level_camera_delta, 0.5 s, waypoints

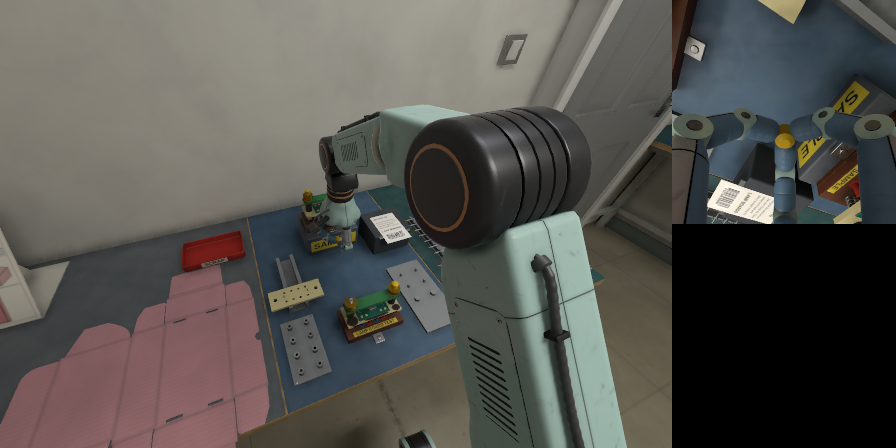R 9 504 492, 0 100 0, -35 0 94, 10, tips 0 -13 131, 12 7 132, -10 7 133. Base. Camera 611, 0 66 75, 100 0 0

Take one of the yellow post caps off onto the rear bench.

R499592510501500500490t500502498i494497496m505499497 B500500500
